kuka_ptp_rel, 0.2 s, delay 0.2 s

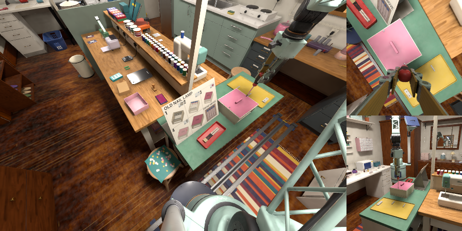R joints -4 38 89 0 53 -111, 864 58 1073, 0 0 -100, 91 42 0, 31. Torso joints 149. Base. Camera 41 245 1565, 48 27 -84, 50 -87 0

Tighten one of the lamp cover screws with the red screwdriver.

PTP_REL {A1 0.02, A2 0.10, A3 -0.02, A4 0.17, A5 0.01, A6 7.84}
GRIP(0.0)
